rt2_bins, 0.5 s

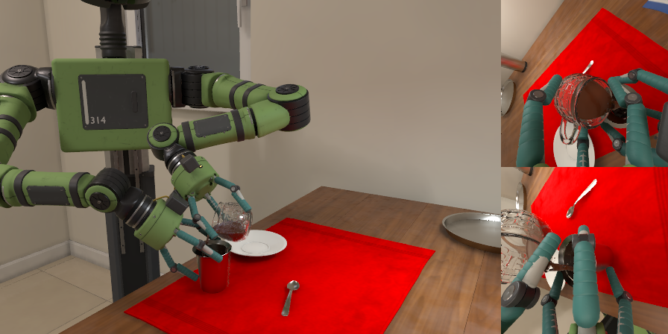R 463 192 67, 7 78 -62, 84 -39 -39, 83. L 469 234 135, 61 51 -61, 52 -84 -17, 77. Camera 1202 121 421, -95 19 -23, 20 98 0

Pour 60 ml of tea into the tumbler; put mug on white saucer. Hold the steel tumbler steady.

0 128 128 128 128 128 128 73 128 126 128 106 130 128 101
